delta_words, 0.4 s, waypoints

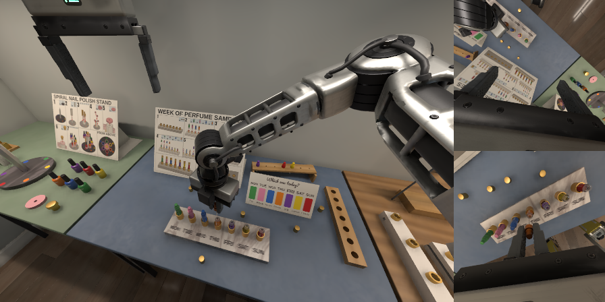R -31 394 226, 0 100 0, 88 0 -48, 15. L -190 86 280, 0 100 0, -99 0 -16, 110. Base. Camera 548, 0 64 76, 100 0 0

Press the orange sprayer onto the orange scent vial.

R right 1 down 14 close 15 L right 0 B500500500
